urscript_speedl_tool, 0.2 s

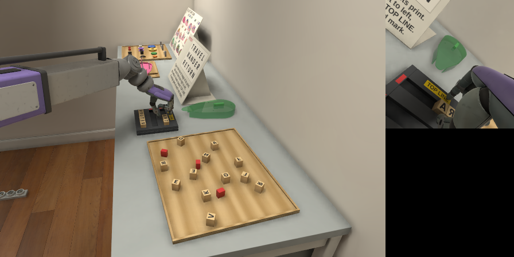R -106 514 934, 2 100 0, 97 -2 25, 12, tips 15 25 122, 15 70 123, 7 33 78, -8 29 72, -18 31 65. Base. Camera 1385, 1 53 85, 100 -1 0

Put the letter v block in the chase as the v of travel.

speedl(in_tool([-0.130, 0.009, -0.090, 0.00, 0.03, -0.75]), a=5)
rq_move(222)
set_thumb([0.000, 0.000, 0.000])
set_index([0.000, 0.000, 0.000])
set_middle([0.000, 0.003, 0.013])
set_ring([0.000, 0.003, 0.015])
set_little([0.000, 0.000, 0.000])
set_base([0.000, 0.000, 0.00])
